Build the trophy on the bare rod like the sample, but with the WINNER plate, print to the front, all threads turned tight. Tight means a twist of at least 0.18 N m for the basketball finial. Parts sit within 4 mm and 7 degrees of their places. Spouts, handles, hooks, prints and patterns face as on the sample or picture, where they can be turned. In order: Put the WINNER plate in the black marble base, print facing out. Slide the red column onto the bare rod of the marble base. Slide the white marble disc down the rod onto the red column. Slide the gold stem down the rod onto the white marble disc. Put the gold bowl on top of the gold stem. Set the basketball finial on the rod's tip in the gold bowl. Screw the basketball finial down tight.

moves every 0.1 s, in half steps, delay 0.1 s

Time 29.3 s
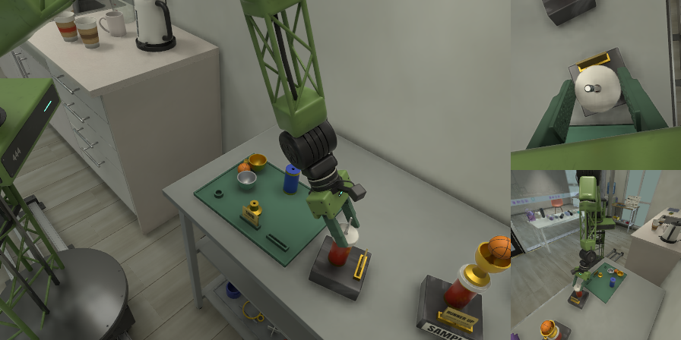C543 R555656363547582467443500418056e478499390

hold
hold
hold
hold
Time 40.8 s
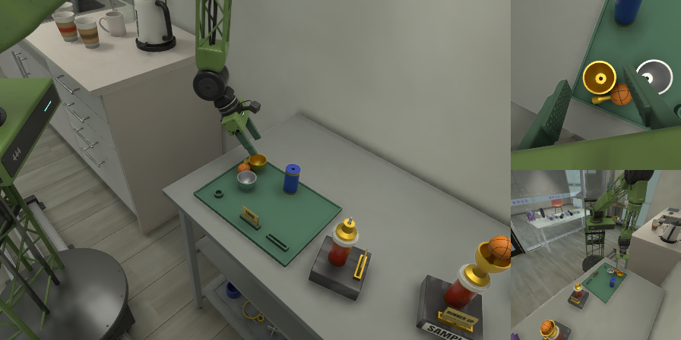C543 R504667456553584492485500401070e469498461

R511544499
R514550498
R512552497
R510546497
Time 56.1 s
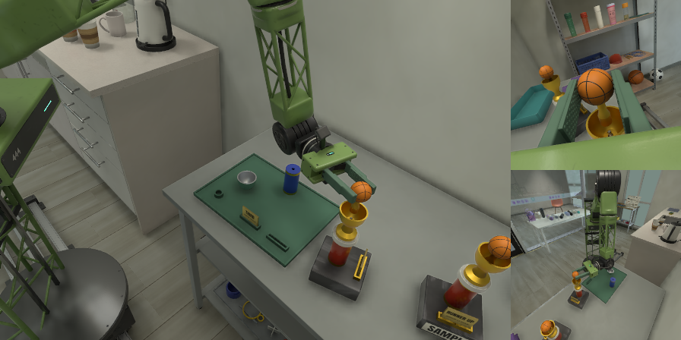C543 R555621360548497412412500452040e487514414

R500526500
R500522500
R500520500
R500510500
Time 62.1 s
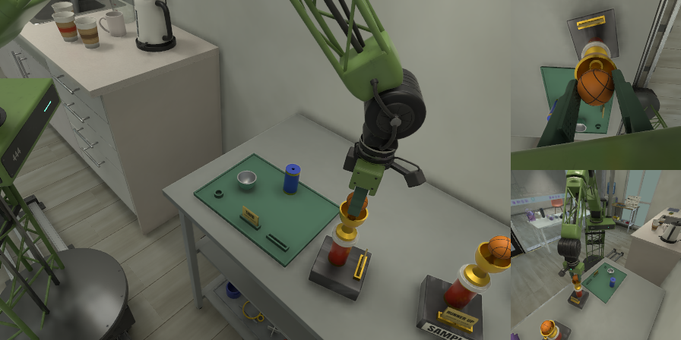C543 R553632365500600500453500412041e470490381

R500498500500576500500
R500498500500580500500
R500498500500578500500
R500498500500578500500
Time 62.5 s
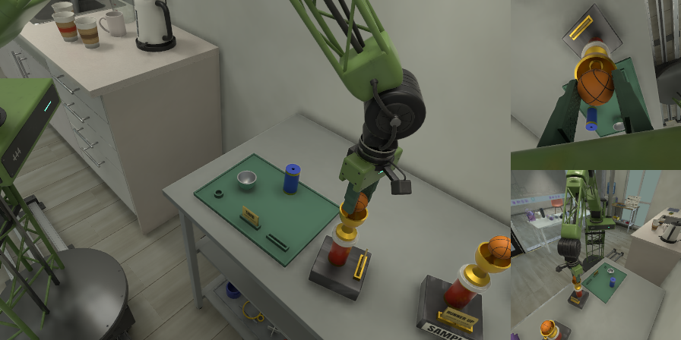C543 R553632365500600500412500453041e470490381

R500498500500578500500
R500498500500578500500
R500498500500576500500
R500498500500576500500
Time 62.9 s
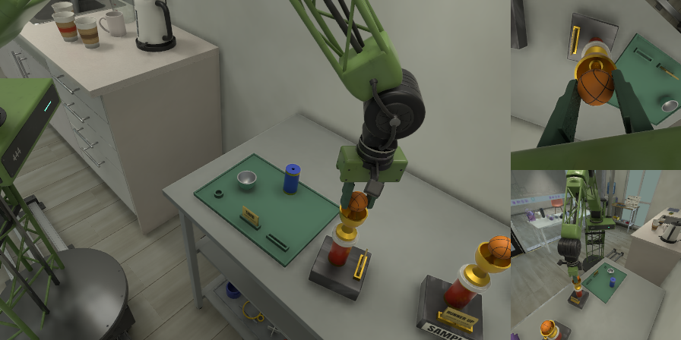C543 R553632365501600500401500511041e470490381

R500498500499578502500
R500498500500578500500
R502498501500578500500
R500500500500578500500
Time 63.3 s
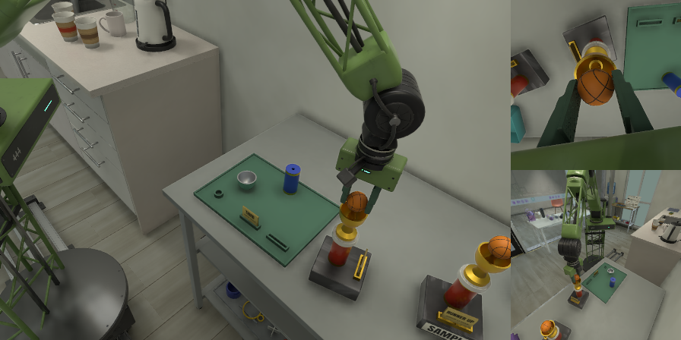C543 R553632365500600500424500565041e470490381

R500500500500578500500
R500500500500578500500
R500500500500578500500
R502498501500580500500
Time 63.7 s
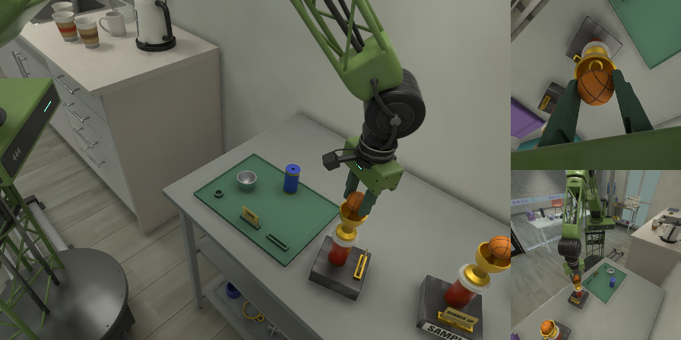C543 R553632365500600500475500597041e470490381

R500498500500582500500
R500500500500580500500
R500500500500580500500
R502498501500580500500
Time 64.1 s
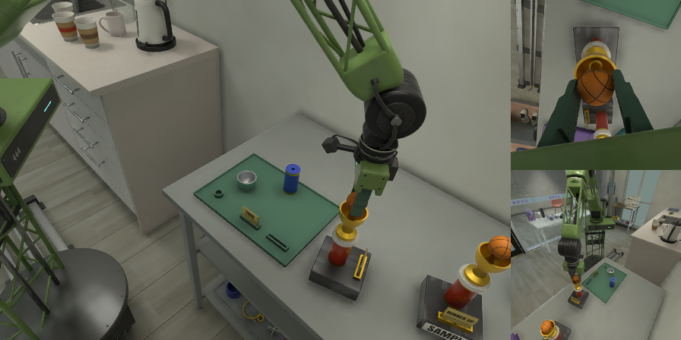C543 R552632365500600500536500593041e470490381

R500498500500580500500
R500498500500582500500
R500498500500582500500
R500500500500580500500
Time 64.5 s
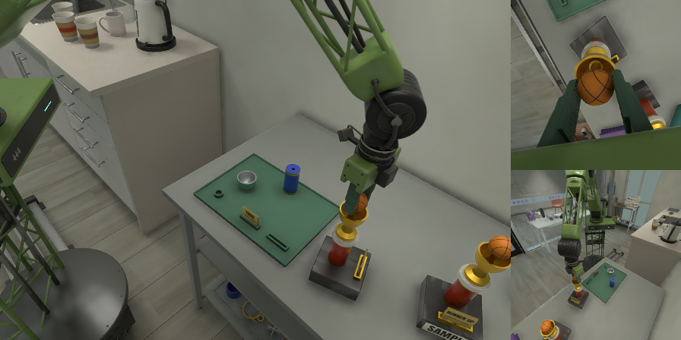C543 R552632365499600500584500554041e470490381

R500500500498580499500
R500500500498580499500
R500500500500582500500
R500498500500582500500
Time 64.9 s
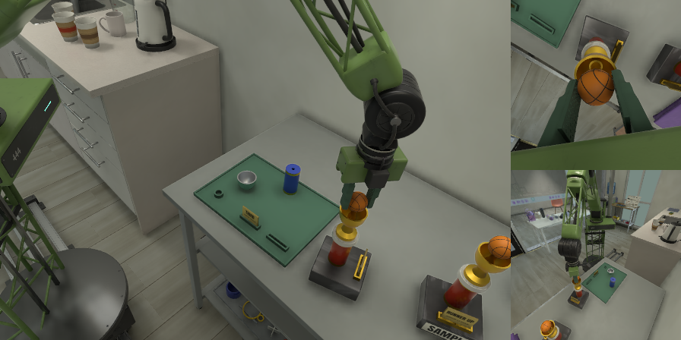C543 R553632365500600500600500495041e470490381

R500498500500580500500
R500498500500580500500
R500500500500580500500
R500500500500580500500
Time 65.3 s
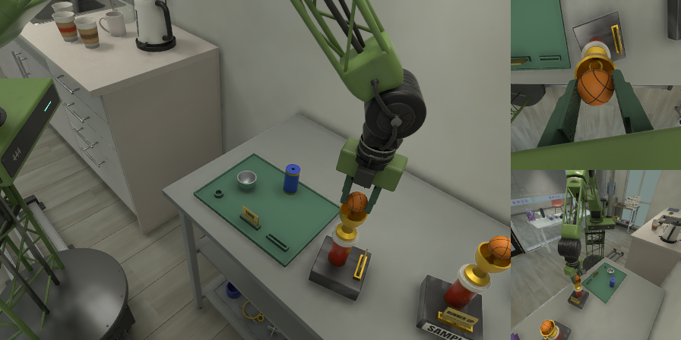C543 R553632365500600500578500438041e470490381

R500500500500582500500
R500500500500582500500
R500500500500580500500
R500498500500580500500
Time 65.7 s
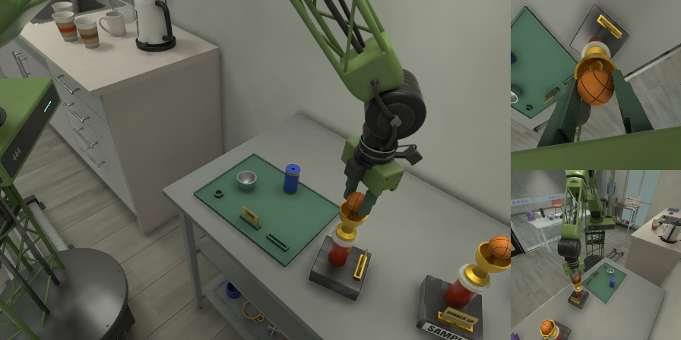C543 R553632365500600500527500404041e470490381

R500498500500556500500
R500498500500522500500
hold
hold
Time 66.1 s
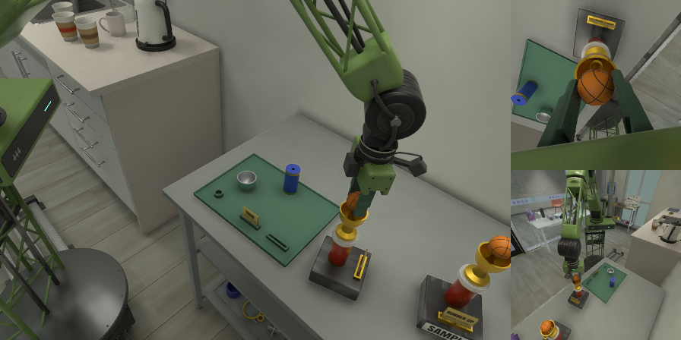C543 R553632365500600500502500400041e470490381

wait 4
R500496500500498500510
R500496500500490500500
R500498500500462500500
R500502500500434500500
R500502500500422500500
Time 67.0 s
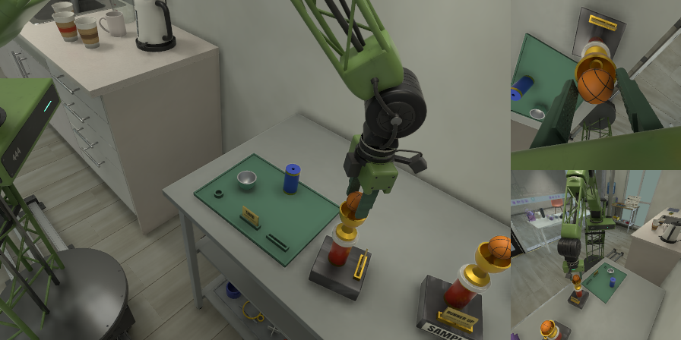C543 R553632365500600500522500402051e470490381

R500500500500420500500
R500500500500420500500
R500500500500420500500
R500500500500420500500
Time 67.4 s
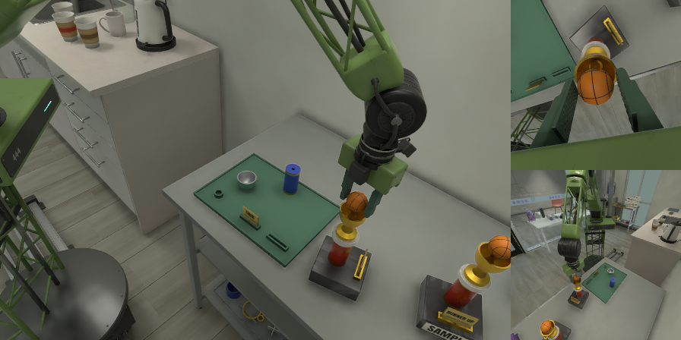C543 R553632365500600500575500433051e470490381

R500500500500420500500
R500500500500422500500
R500500500500422500500
R500500500500420500500
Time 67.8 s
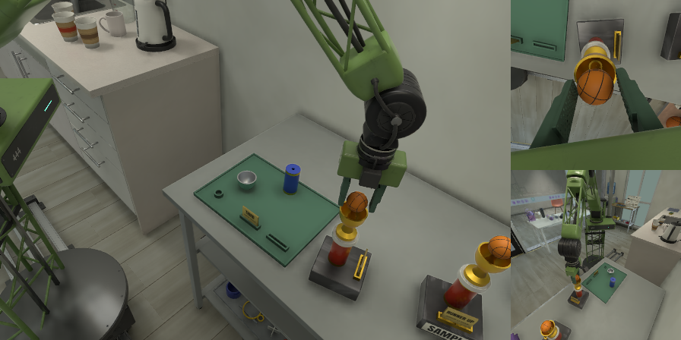C543 R553632365500600500599500488051e470490381

R500500500500420500500
R500500500500420500500
R500500500500420500500
R500500500502422501500
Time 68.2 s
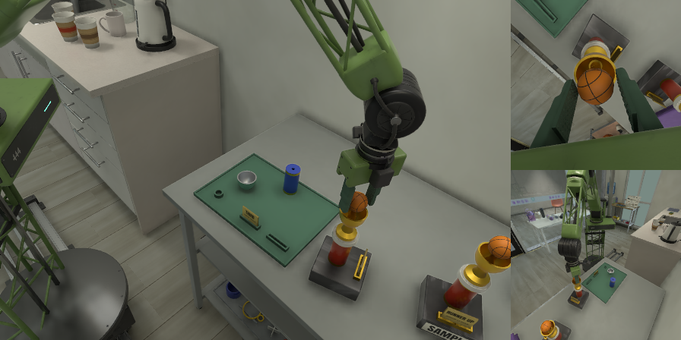C543 R553632365500600500587500549051e470490381

R500500500500422500500
R500500500500420500500
R499498502500420500500
R500500500500420500500
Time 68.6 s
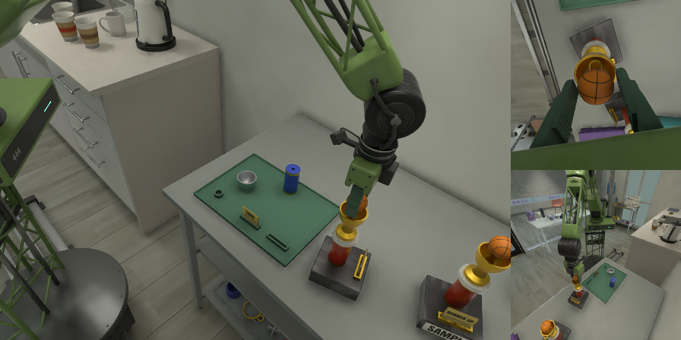C543 R553632365500600500543500590051e470490381

R500500500500420500500
R500500500500422500500
R500500500500422500500
R500500500500420500500
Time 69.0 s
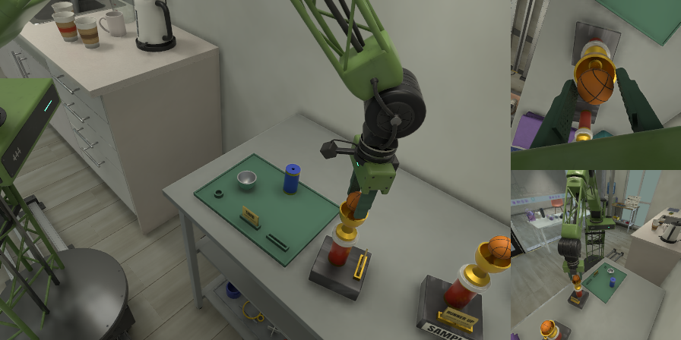C543 R553632365500600500484500599051e470490381

R500500500500420500500
R500500500500420500500
R500500500500420500500
R500500500500422500500
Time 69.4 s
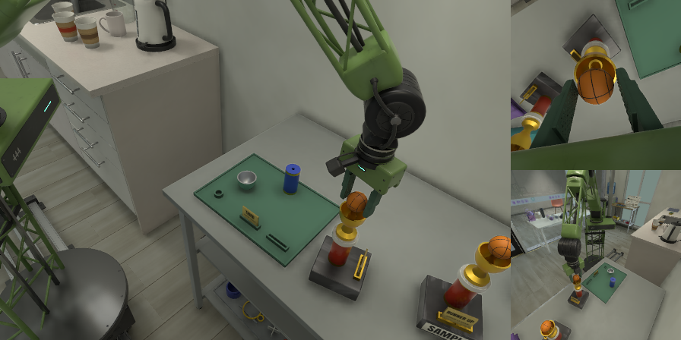C543 R553632365500600500429500571051e470490381

R500500500500422500500
R500500500500420500500
R500500500500420500500
R500500500500420500500
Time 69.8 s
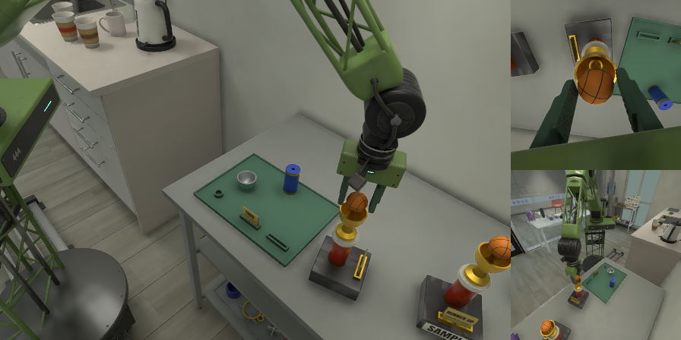C543 R553632365500600500401500517051e470490381

R500500500500420500500
R500500500500422500500
R500500500500422500500
R500500500500420500500
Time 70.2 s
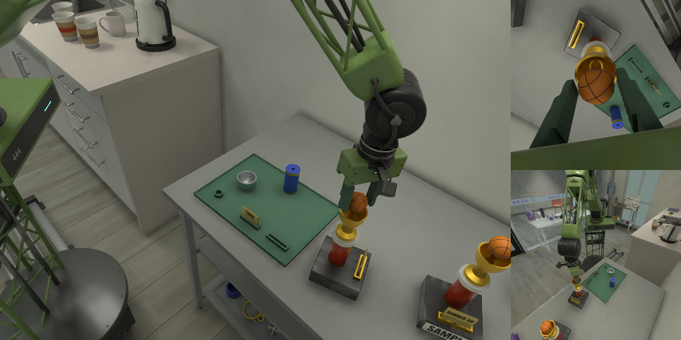C543 R553632365500600500410500457051e470490381

R500500500500420500500
R500500500500420500500
R500500500500436500488
R500500500500464500500
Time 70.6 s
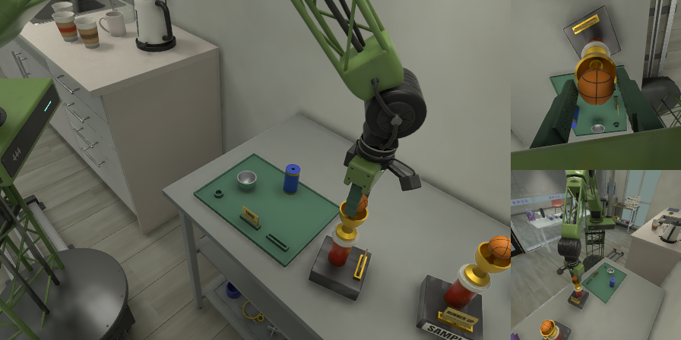C543 R553632365500600500450500413051e470490381

R500500500501504498500
R500500500501548498500
R500500500500572500500
R500500500500578500500
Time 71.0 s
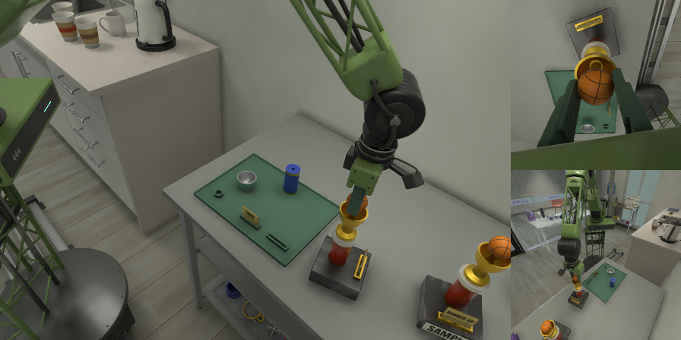C543 R553632365500600500438500422041e470490381

R500500500500578500500
R500500500500578500500
R500500500500578500500
R500500500500578500500
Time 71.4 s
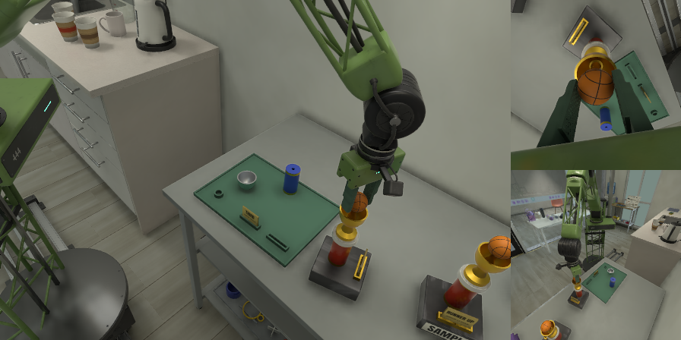C543 R553632365500600500404500471041e470490381

R500500500500578500500
R500500500500578500500
R500500500500578500500
R500500500500578500500
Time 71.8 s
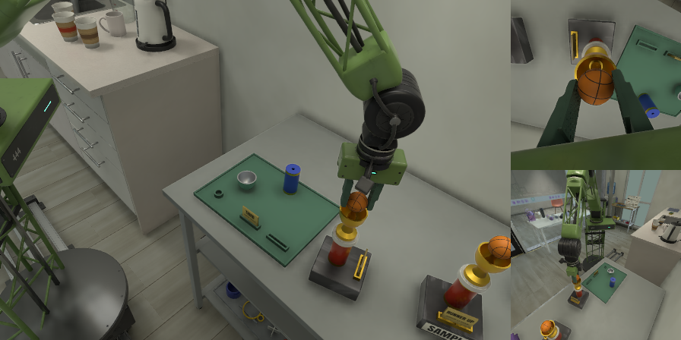C543 R553632365500600500405500530041e470490381

R500500500500578500500
R500500500500578500500
R500500500500576500500
R500500500500576500500
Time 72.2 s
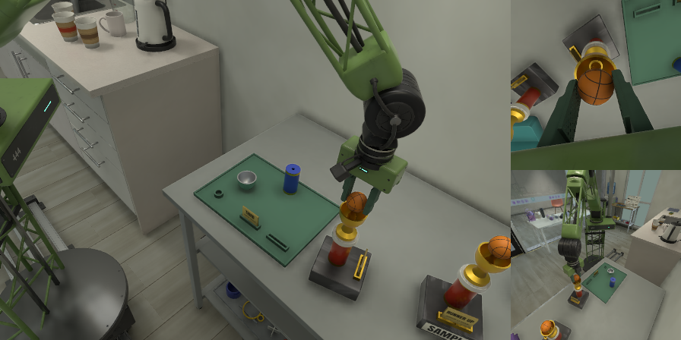C543 R553632365500600500439500579041e470490382

R500500500500580500500
R500500500500582500500
R500500500500580500500
R500500500500580500500
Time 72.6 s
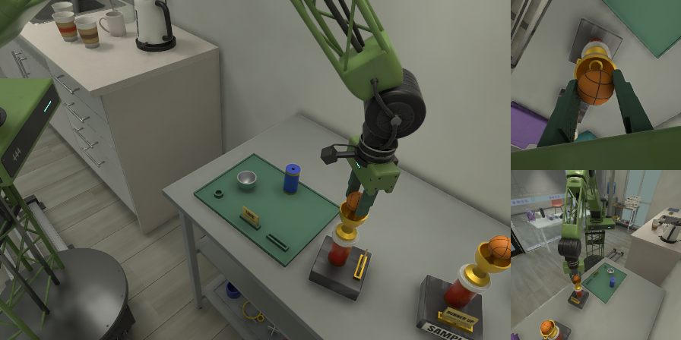C543 R552632365500600500496500600041e470490382

R500500500500580500500
R500500500500580500500
R500500500500582500500
R500500500500582500500
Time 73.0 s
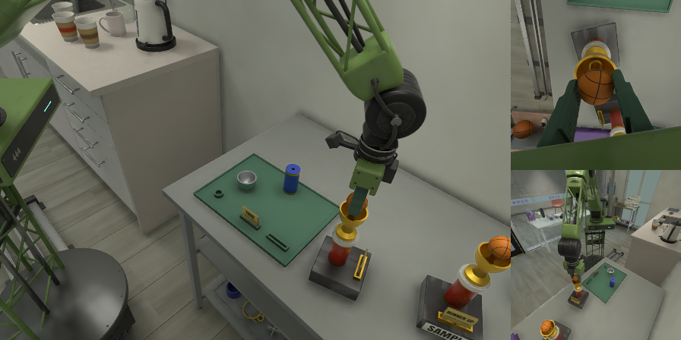C543 R552632365500600500555500584041e470490381

R500500500500580500500
R500500500500580500500
R500500500500580500500
R500500500500580500500
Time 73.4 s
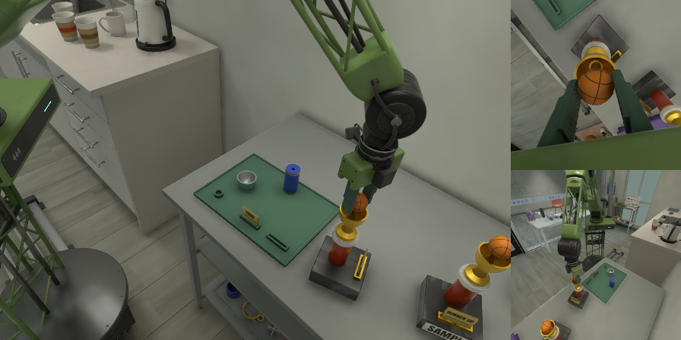C543 R552632365500600500593500536041e470490381

R500500500500582500500
R500500500500582500500
R500500500500580500500
R500500500500580500500
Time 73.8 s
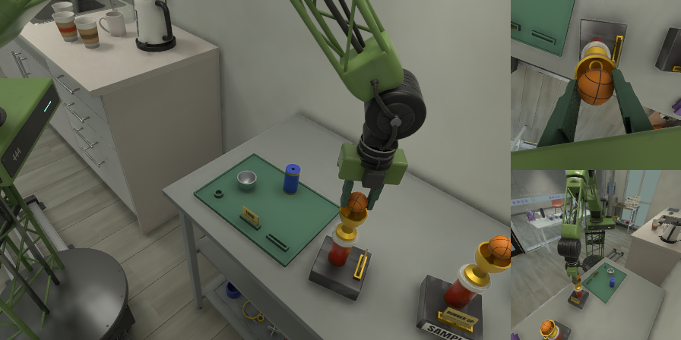C543 R553632365500600500597500474041e470490381

R500500500500580500500
R500500500500580500500
R500500500500582500500
R500500500500582500500
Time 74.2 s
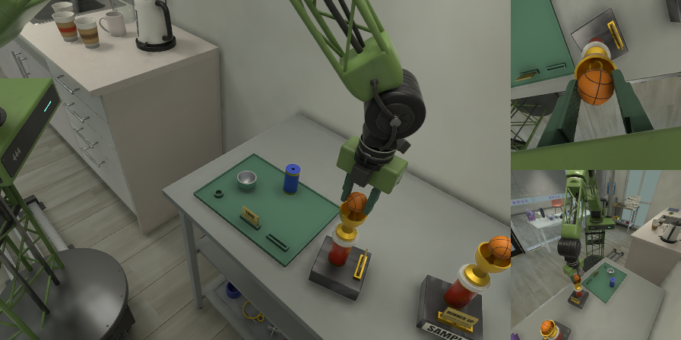C543 R553632365500600500564500423041e470490381

R500500500500580500500
R500500500499580502500
R500500500499562502500
R500500500500530500500
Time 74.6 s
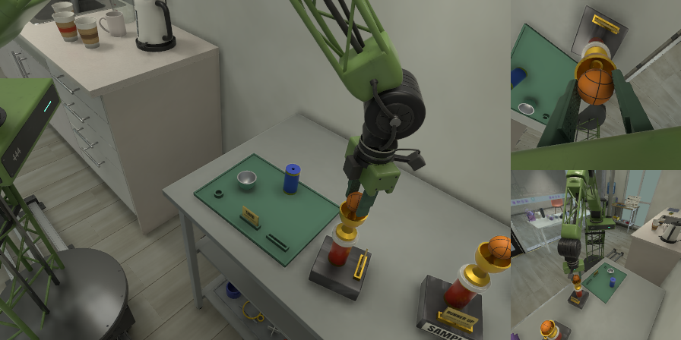C543 R553632365500600500508500400041e470490381

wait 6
R500502500
hold
hold
R500502500500496500510
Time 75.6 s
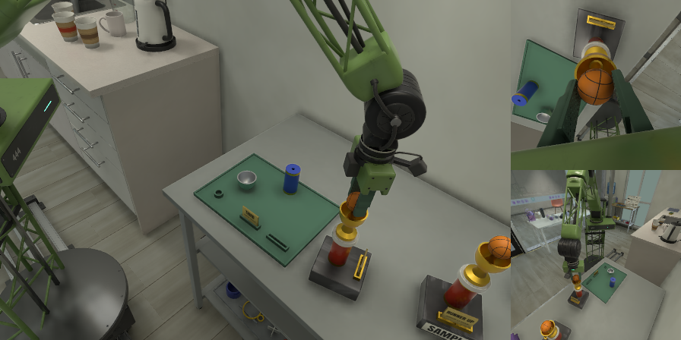C543 R553632365500600500501500400041e470490381

R500502500500488500500
R500500500500462500500
R500498500500434500500
R500500500500422500500
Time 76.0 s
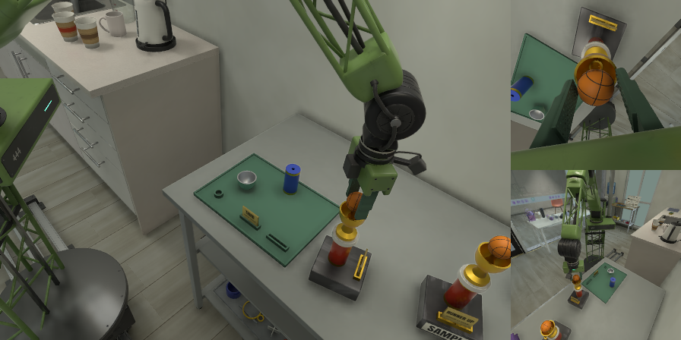C543 R553632365500600500522500402051e470490381

R500500500500420500500
R500500500500420500500
R500500500500422500500
R500500500500422500500
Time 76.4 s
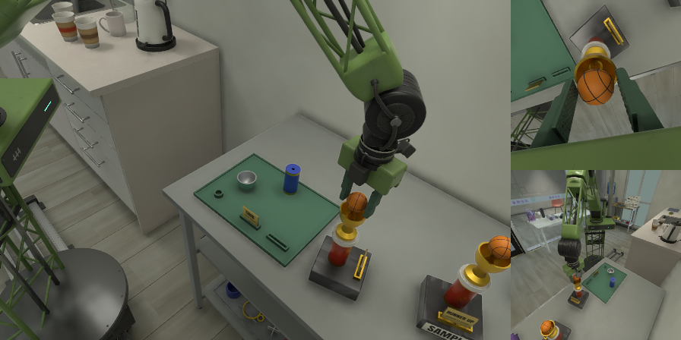C543 R553632365500600500574500433051e470490381

R500500500500420500500
R500500500500420500500
R500500500500420500500
R500500500500420500500
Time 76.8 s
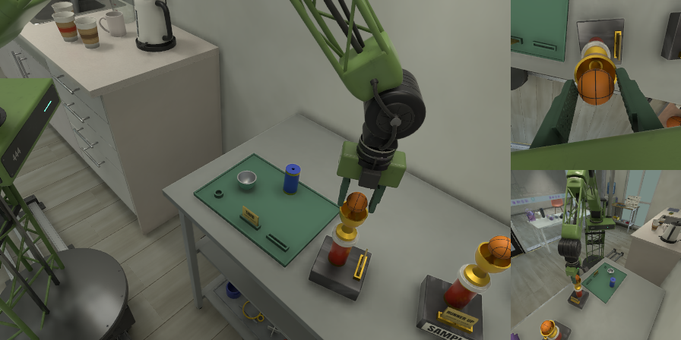C543 R553632365500600500599500489051e470490381

R500500500500420500500
R500500500500422500500
R500500500502422501500
R500500500500420500500
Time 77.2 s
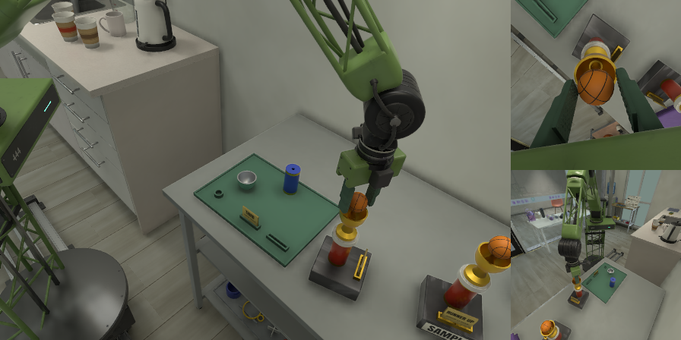C543 R552632365500600500588500548051e470490381

R500500500500420500500
R500500500500420500500
R500500500500420500500
R500500500500420500500
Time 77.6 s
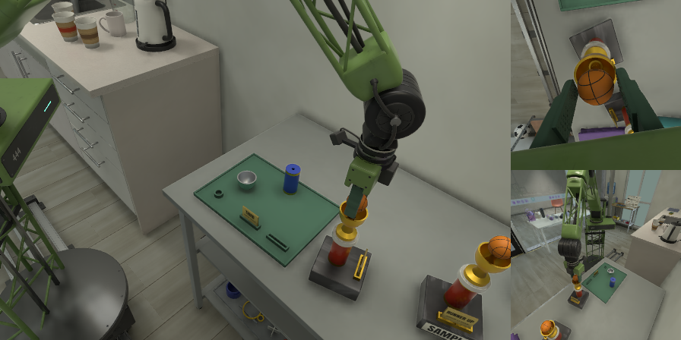C543 R553632365500600500543500590051e470490381

R500500500500420500500
R500500500500422500500
R500500500500422500500
R500500500500420500500
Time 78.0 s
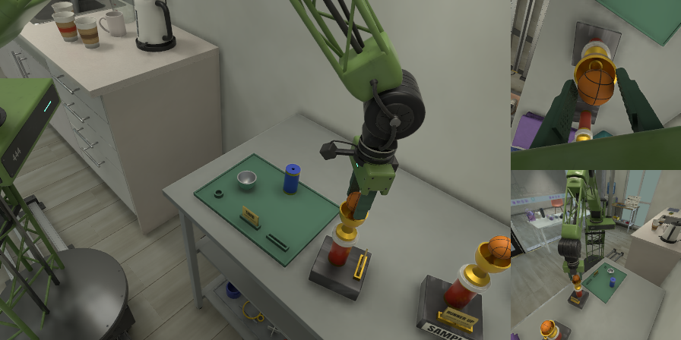C543 R553632365500600500484500599051e470490381

R500500500500420500500
R500500500500420500500
R500500500500420500500
R500500500500422500500
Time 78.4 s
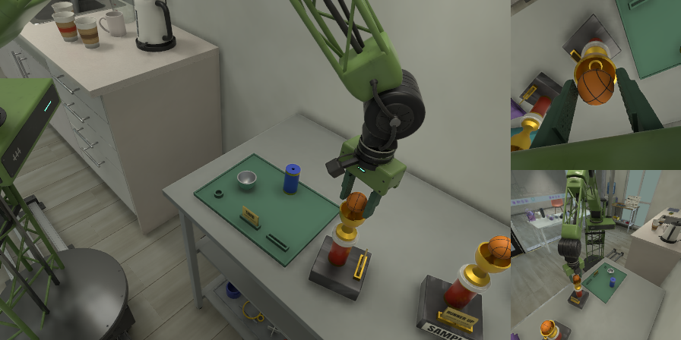C543 R552632365500600500429500571051e470490381

R500500500500422500500
R500500500500420500500
R500500500500420500500
R500500500500420500500
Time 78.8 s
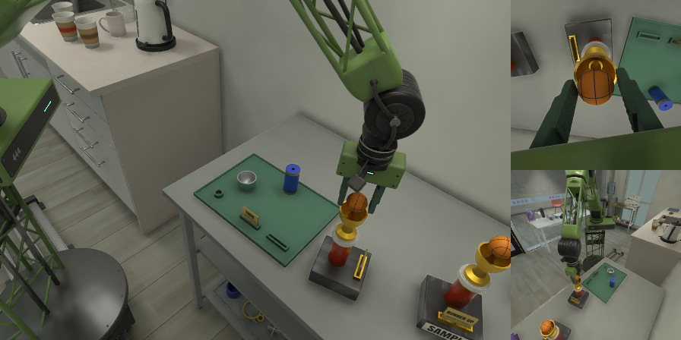C543 R553632365500600500401500517051e470490381

R500500500500420500500
R500500500500420500500
R500500500500420500500
R500500500500422500500
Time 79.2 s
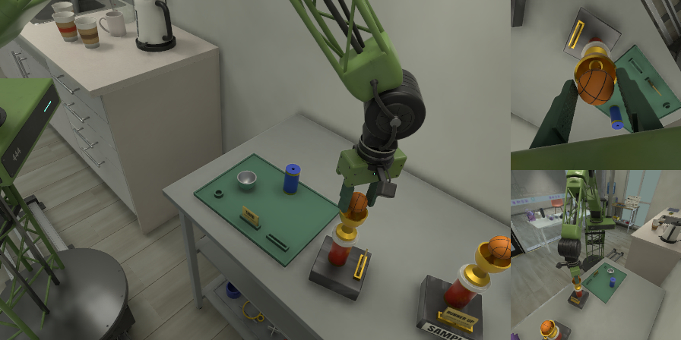C543 R553632365500600500410500456051e470490381

R500500500500422500500
R500500500500420500500
R500500500500436500488
R500500500500464500500
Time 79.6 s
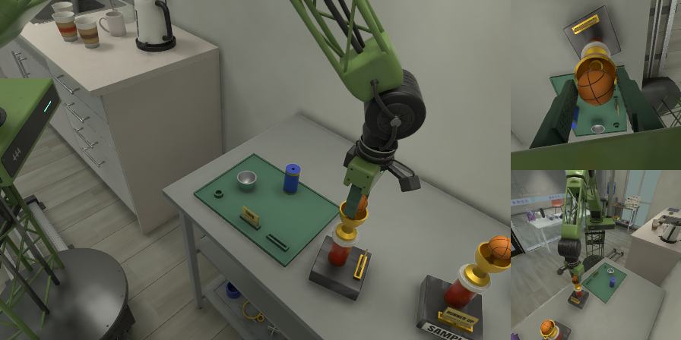C543 R553632365500600500450500413051e470490381

R500500500500502500500
R500500500500546500500
R500500500500574500500
R500500500500580500500
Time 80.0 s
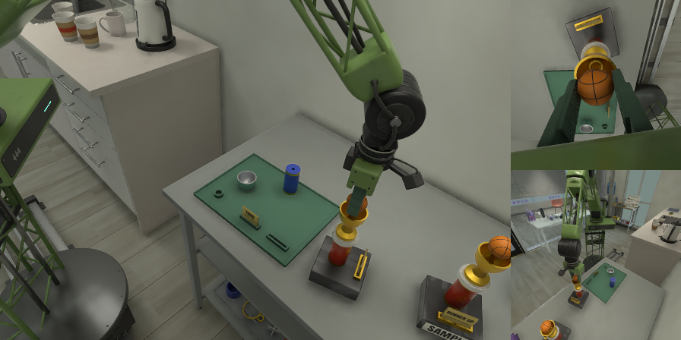C543 R553632365500600500438500421041e470490381

R500500500500578500500
R500500500500578500500
R500500500500578500500
R500500500500578500500
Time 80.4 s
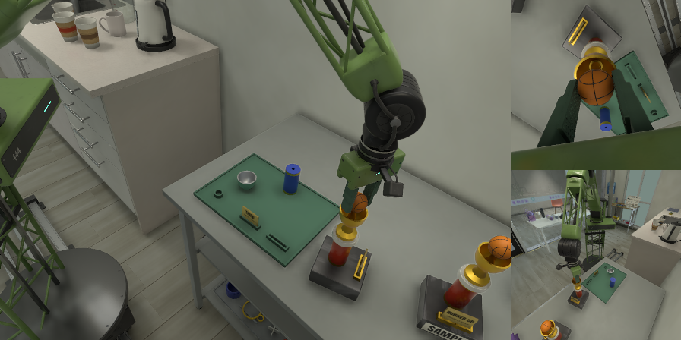C543 R553632365500600500404500471041e470490381

R500500500500578500500
R500500500500578500500
R500500500500578500500
R500500500500576500500
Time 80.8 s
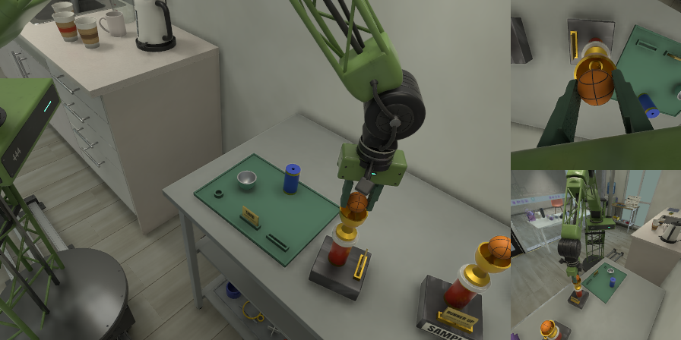C543 R553632365500600500405500530041e470490381

R500500500500576500500
R500500500500578500500
R500500500500578500500
R500500500500578500500
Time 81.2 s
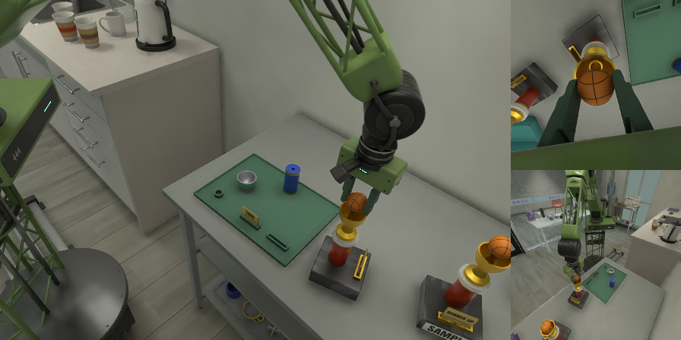C543 R553632365500600500438500579041e470490381

R500500500500580500500
R500500500500580500500
R500500500500580500500
R500500500500580500500
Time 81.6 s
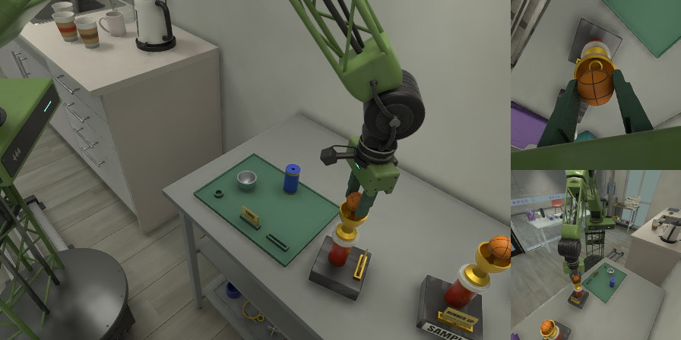C543 R553633365500600500495500600041e470490381

R500500500500580500500
R500500500500582500500
R500500500500582500500
R500500500500580500500
